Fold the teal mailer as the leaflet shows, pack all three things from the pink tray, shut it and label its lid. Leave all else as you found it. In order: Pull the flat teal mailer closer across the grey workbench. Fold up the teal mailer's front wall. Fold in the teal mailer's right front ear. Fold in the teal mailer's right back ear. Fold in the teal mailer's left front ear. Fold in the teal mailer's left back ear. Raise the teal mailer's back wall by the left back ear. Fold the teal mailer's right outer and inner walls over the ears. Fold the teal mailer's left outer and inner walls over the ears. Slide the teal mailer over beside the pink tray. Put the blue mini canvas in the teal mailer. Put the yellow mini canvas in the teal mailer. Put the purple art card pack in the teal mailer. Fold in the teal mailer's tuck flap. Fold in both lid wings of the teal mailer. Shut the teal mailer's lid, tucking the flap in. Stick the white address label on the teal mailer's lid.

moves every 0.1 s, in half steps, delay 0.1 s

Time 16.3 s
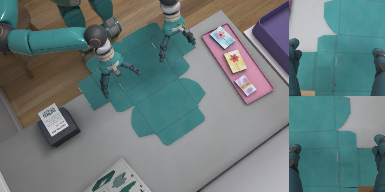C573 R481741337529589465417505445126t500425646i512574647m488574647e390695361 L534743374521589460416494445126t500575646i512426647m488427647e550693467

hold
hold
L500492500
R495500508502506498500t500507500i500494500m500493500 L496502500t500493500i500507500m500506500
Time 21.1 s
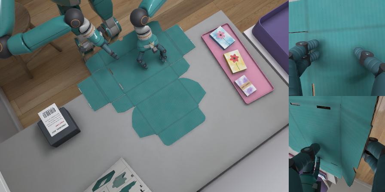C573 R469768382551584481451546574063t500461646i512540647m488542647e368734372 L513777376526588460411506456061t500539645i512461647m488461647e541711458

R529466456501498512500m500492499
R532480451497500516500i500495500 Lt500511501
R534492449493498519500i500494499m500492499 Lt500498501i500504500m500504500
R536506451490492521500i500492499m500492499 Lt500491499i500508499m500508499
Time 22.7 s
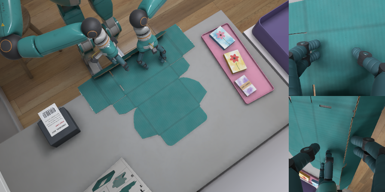C573 R477761367539590482439540569058t500460645i512531646m488539647e384722366 L513778376527588460411507455056t500535644i512463646m488462646e541712457

R461514547508502479500i500500501 Lt500504501
R457516539507500485500i500503501
R437498519504500496500i500505501
R422488508502500506500i500508500
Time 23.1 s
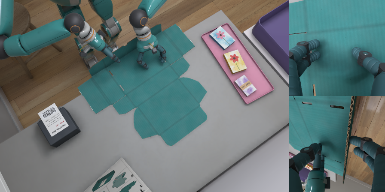C573 R468762377550585486446544572057t500460646i512530646m488539647e369728369 L513778376527588460411507455056t500536644i512462647m488462646e541712457

R417500512503502516500i500507500e442466500
R417516520506504522500i500506500
R417524522506504524500
R425534518506502522500
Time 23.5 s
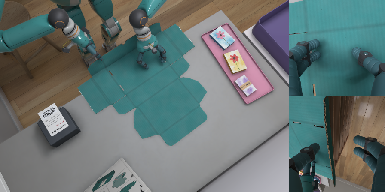C573 R449763380540591487443536574061t500460646i512538646m488539647e356722369 L513778376527588461411508455057t500536644i512462647m488462646e541711457

R444556504503502514500
R466564497503502508500
R486538497
hold
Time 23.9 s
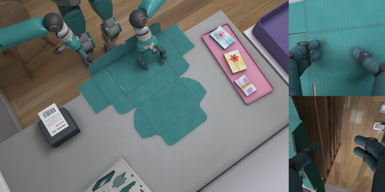C573 R437774382531594489441528576062t500460646i512539647m488539647e347723373 L513778376527588461411508455056t500536644i512462647m488462646e541712457

R502502498
hold
R505498486
R515490457504498498500
R527480436506498496500
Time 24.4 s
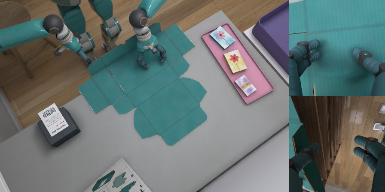C573 R438774379531594489441528576062t500460646i512539647m488539647e346723373 L513778376527588461411508455056t500536644i512462647m488462646e541712457

R546474438508500493500
R561474457510500493500
R572476476510500495500
R578482498512500497500
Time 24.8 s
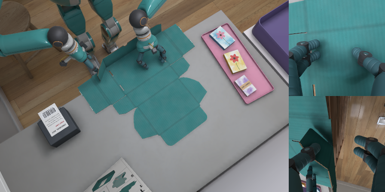C573 R449768368535593495442526577061t500461645i512539647m488539647e352721370 L513778376527588461411508455056t500536644i512462647m488462646e541712457

R576488520512502501500
R562492529510502503500t500498500
R533498518506500504500
hold
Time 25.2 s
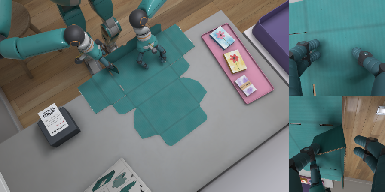C573 R463765373534594502443519580062t500460645i512539647m488539647e368723367 L513778376527588461411508455057t500536644i512462647m488462646e541711457

hold
hold
hold
hold
R500506500
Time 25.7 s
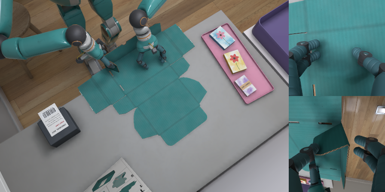C573 R463766373534594503442518580062t500459645i512539647m488539647e370724367 L513778376527588461411508455057t500536644i512462647m488462646e541711457

hold
R502504500
Rt500501500
hold
Rt500504500i500496500m500496500
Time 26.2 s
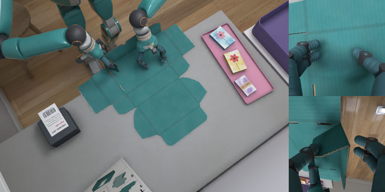C573 R463766373534594503442518580062t500459645i512539647m488539647e370724367 L513778376527588461411508455056t500536644i512462647m488462646e541711457

R510500499t500512500i500488500m500488500
R516500501502500502500t500512500i500488500m500488500
R518502503502500504500t500512500i500488500m500488500
R518504503502502504500t500503499i500498499m500497499
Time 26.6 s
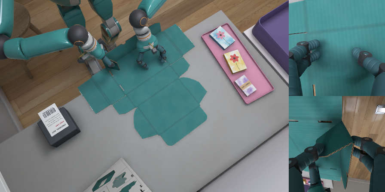C573 R465766374533594504442517580043t500469646i512529647m488530647e372724367 L513778376527588461411508455056t500536644i512462647m488462646e541711457

R516504503t500511496i500493497m500491497
R516504505502500502500t500519493i500486495m500485495
R514504505502500504500t500520492i500484495m500484495
R514504503502502504500t500518494i500482495m500482495
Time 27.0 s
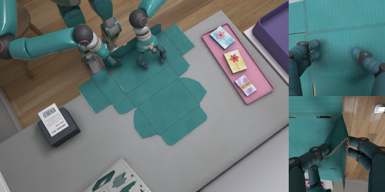C573 R468767375531595505442515580021t500483641i512521644m488521644e376724367 L513778376527588461411508455056t500536644i512462647m488462646e541712457

R514504505502502502500t500510498i500485497m500485497
R512504505502500502500t500501502i500494500m500494500
R513504507502500502500t500498503i500498501m500498501
R513506509502500502500t500496503i500501502m500501502
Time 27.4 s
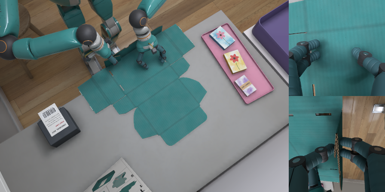C573 R469767376529595506443513581006t500489641i512512643m488512643e379724367 L513778376527588461411508455056t500535644i512462647m488462646e541711457

R509506507502500502500
R504506504t500498502m500501502
R502504502500502502500t500497502i500501501m500501501
R502504500
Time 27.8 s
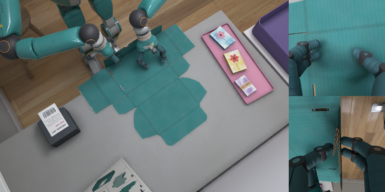C573 R471768377528596506443511581012t500485644i512514645m488514646e381725367 L513778376527588461411508455056t500536644i512462647m488462646e541711457

Ri500500501
hold
hold
R500500498
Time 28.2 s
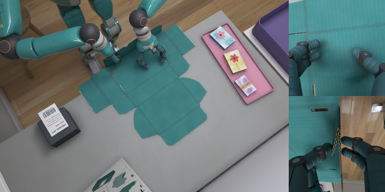C573 R471768378528596506444511582015t500483645i512515646m488515646e382725367 L513778376527588461411508455056t500536644i512462647m488462646e541711457

R500496500
R500496500t500499500i500501500m500501500
R500492500t500498500i500502500m500502500
R498478500t500496500i500504500m500503500
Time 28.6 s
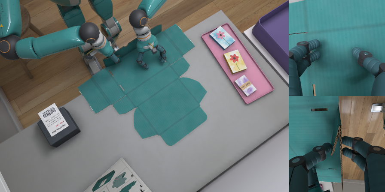C573 R471767378528596506444511582017t500482645i512516647m488516646e382725367 L513778376527588461411508455056t500536644i512462647m488462646e541711457

R498464500t500496500i500505500m500504500
R496460502t500487500i500513500m500513500
R492458495t500479500i500519500m500523499 L501526508508500499500
R467460460t500479500i500522500m500522500 L492506503515496507500
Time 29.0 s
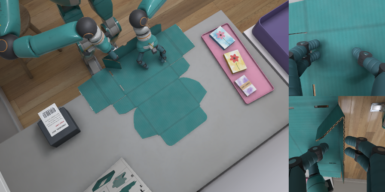C573 R470759378528596506444511582034t500473646i512525647m488525647e382722366 L513778376527588461411508455056t500536644i512462647m488462646e541711457

R444462424500496498500i500515500m500514500 L480484502523492516500
R439472404491484491500t500494500 L463472511526496520500
R450482399483470483500 L454470528525498518500t500502501i500499500m500499500
R469498408476458476500 L450488550525498518500
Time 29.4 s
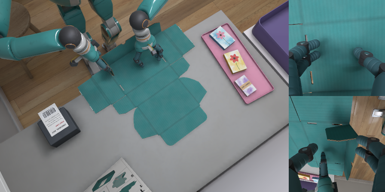C573 R459751361532595504438518576069t500456646i512542647m488542647e370715364 L507774378518595476412505453060t500539645i512462647m488462647e539709454

R486510415472452472500 L452504558523500518500
R494516420468450470500 L465524547519500513500
R496516420468448468500 L480536530513500507500
R494516420468448468500 L489532515500502500500
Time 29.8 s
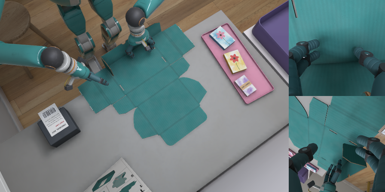C573 R456752343551586500422546543069t500456646i512543647m488543647e358716366 L498775389508599491412503453062t500540646i512461647m488461647e538709454

R496516420468448468500 L494518506489504493500
R510520423468448468500 L496510504485504491500
R525528426468450470500 L498514506487502491500
R547538436472458472500 L498516506489502491500t500501500
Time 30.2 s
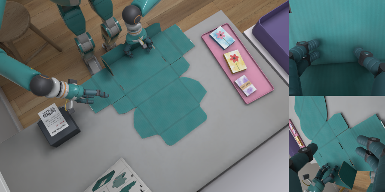C573 R457755326569572505428569500069t500456646i512543647m488543647e358721369 L497778390512598483411503455061t500540646i512461647m488461647e539712455

R564546447476464474500 L498516504489502491500
R564552465481474481500 L498512502491502493500
R547558488487486489500 L500508502496502496500
R526548502 L500504502
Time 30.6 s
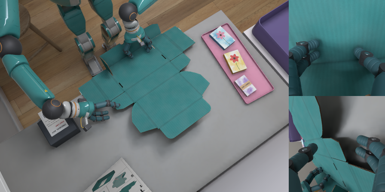C573 R470765316578561513444578472069t500456646i512543647m488543647e377727368 L497780390517595475410504456061t500540646i512461647m488461647e539713457

R508526503 Lt500501500
hold
hold
hold
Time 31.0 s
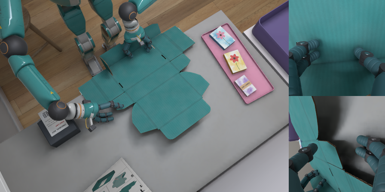C573 R472769317579560513445578471069t500456646i512543647m488543647e382729369 L496780391517595475410504456062t500540645i512461647m488461647e540713457

hold
hold
R498502500
hold
hold
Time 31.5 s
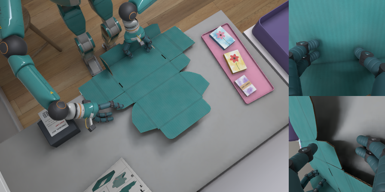C573 R472769317579560512445578471069t500456646i512543647m488543647e381729369 L496780391517595475410504456062t500540645i512461647m488461647e540713457

hold
R513502511
R528502522
R534502526500498500500
R532502524
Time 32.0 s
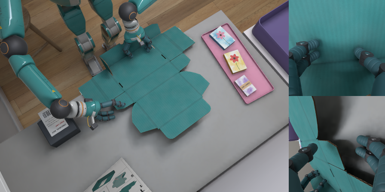C573 R475769319579560513445578471069t500456646i512543647m488543647e382730369 L496780391517595475410504456062t500540645i512461647m488461647e540713457

R532502524
R530502522 L502498498
R519502515 L511470487506494504500
L526440474510490505500
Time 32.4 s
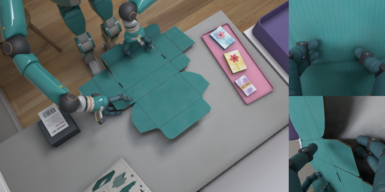C573 R482770324579560513445578470069t500456646i512543647m488543647e384731370 L496780391517596475410504456062t500540645i512461647m488461647e540713457

L551448460496494494500
L573480452479498482500
L565522455476500478500
L539550461481500481500
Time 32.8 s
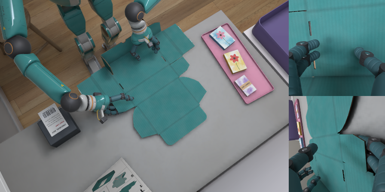C573 R482770325579560513445578470070t500456646i512543647m488543647e384732370 L507771382522594473413506452062t500541645i512461647m488461647e541707456

R502498498500500502500 L516554475
R504496498498500504500 L503540492496500496500
R504496500498500506500i500499500 L504530502t500501501
R506500500501500508500i500498499
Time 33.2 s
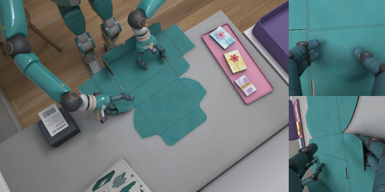C573 R483769325578561513444577470070t500456646i512544647m488543647e385731370 L512778376529588463413508451060t500538645i512461647m488461647e540711456

R508496495498498506500 Lt500503501
R506494496498498506500 Lt500504502
R504496498 L506528506
Lt500505502
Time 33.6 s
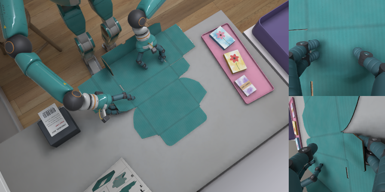C573 R483769325575565513440574469070t500456646i512543646m488544647e386729369 L512778376528588462413507451060t500538644i512461647m488461646e540711457

hold
Lt500506502
hold
Ri500498501 Lt500507502
R504498496
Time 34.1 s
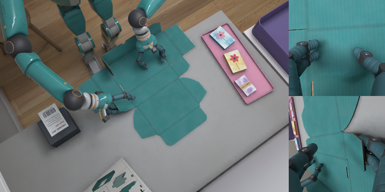C573 R483769325574566513440574469070t500456646i512543646m488544647e386728369 L512778376528588462413507452060t500538645i512461647m488461646e540711457

R506496494 Lt500507502
Lt500507502
Rm500499500 Lt500508502
hold
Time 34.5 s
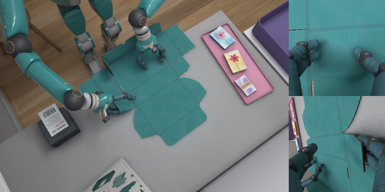C573 R484768325574566513440574469070t500456646i512543647m488544647e387728369 L512778376528588462413506452060t500539646i512461647m488462646e540711457

hold
R510484505495500514500t500505500i500500499 Lt500508501m500499501
R519468515488500531500t500512500m500500499
R532466526482500533500t500512500m500500499 Lt500509501
R541476535478498530500t500504500i500499500m500499500
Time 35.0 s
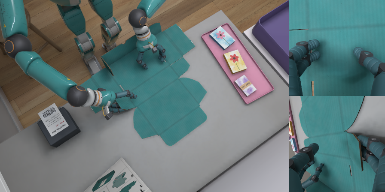C573 R485765326567574510433566466066t500460646i512543646m488544647e388723367 L512777376528588462413506451061t500539646i512461647m488462647e540711457

R549490542474496526500t500502499i500494500m500493500 L502530502
R556502546474494522500t500510497i500487499m500486499 Lm500498500
R555520544477492518500t500520494i500481498m500479498 Lt500509501m500498500
R553534540483492511500
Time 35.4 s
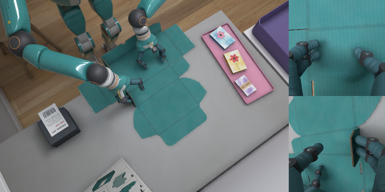C573 R495762335551586496423543454054t500468645i512538646m488541646e397717366 L512777376528588462413507451061t500539645i512461647m488462647e540711457

R542542531486494507500t500506498i500494499m500492499 Lm500497500
R532544520490496505500t500489505i500502502m500499502
R517528507t500487505
R506510500 Lt500510501
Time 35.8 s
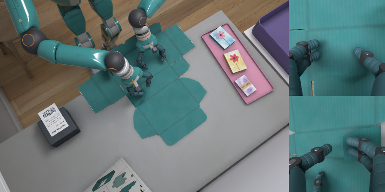C573 R504770343545588488423532446028t500481642i512525645m488527645e406718369 L512778376528588462413507451061t500539645i512461647m488461647e540711457

Rm500500501
hold
hold
hold
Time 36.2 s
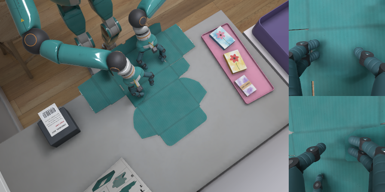C573 R505771343545588488423532445040t500471645i512528647m488528647e406718369 L512778376528588462413507451062t500540645i512461647m488461647e540711457

R500506496
R500508496
Rm500501500 Lt500509501
R502504496
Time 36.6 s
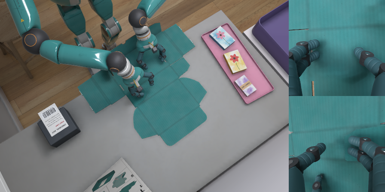C573 R504771343545588488423532446039t500471645i512528647m488527647e406719369 L513778376528588462413507451062t500540645i512461647m488461647e540711457

hold
hold
R491482489504502498500t500493500i500506500m500508500e488500495
R478462480508504497500t500487500i500513500m500517499 Lt500508502
R468460470510506495500i500512500m500518499 Lm500499501
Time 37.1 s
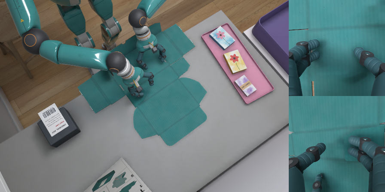C573 R504770342546588489423533446042t500470645i512529647m488529647e405719369 L513778376528588462413507451062t500540645i512461647m488461646e540711457

R465468467514506493500m500512499 L502526502
R459480463516506493500m500502500 L502514504
R457484467514504493500m500497500 L500500504t500508501m500499500
R460466497496498504500 L496484502m500501500
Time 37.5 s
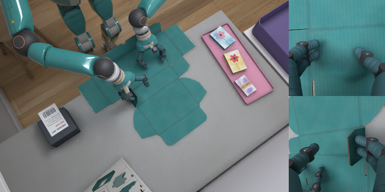C573 R496762336549587494422541453067t500459645i512540647m488545646e398717366 L513777377528588462413507451063t500541646i512461647m488460647e541711457

R465448537475490518500 L497466508502498500500t500504500m500501499
R477464570458486531500 L511438537496486520500t500497499
R491504587451484538500 L525426572489472541500t500494499
R505544588453484536500 L535430590488460549500t500494499
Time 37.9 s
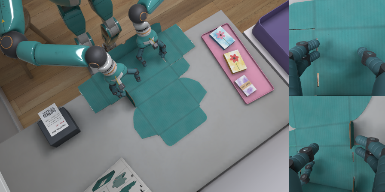C573 R488754341540590483421525444066t500458645i512541647m488542646e391711363 L513769380525590463415502447068t500546646i512461647m488461647e544707460

R512576573462486531500 L533440596490454551500
R507602544479492518500 L529454598492448553500
R503608514492498507500 L527468598496442550500
R498586502500500502500 L513486595499438546500
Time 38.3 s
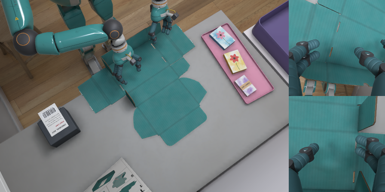C573 R489768356524589460425491434066t500458645i512541647m488542646e401714366 L520755400504592460443469424062t500541645i512461647m488461646e557703487

R500552500 L497502589503436540500
R496534498 L474524576506432532500
Rt500497501 L457544565510430525500e500520522
R494532496t500496502 L448552560510428523500e496532506
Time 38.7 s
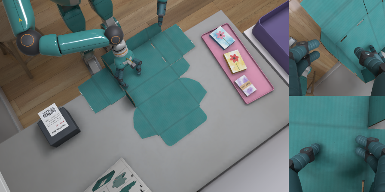C573 R490777356526588460425492434063t500461644i512541647m488542646e401718368 L519754420496592460497460408062t500540645i512461647m488461646e560701507

Rt500495502m500499501 L448556556510432521500
Rt500494502 L459578537507448516500
L471596516505468510500
Rt500493502m500499501 L486564505502484504500
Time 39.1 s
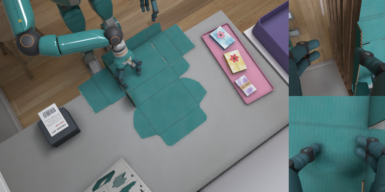C573 R489777356526588461426492434063t500461645i512541647m488542646e401718368 L508768432500594465545469416062t500540645i512461647m488461646e558712508

L498522498
Rt500492502
Rt500492502m500499501
Rt500491502
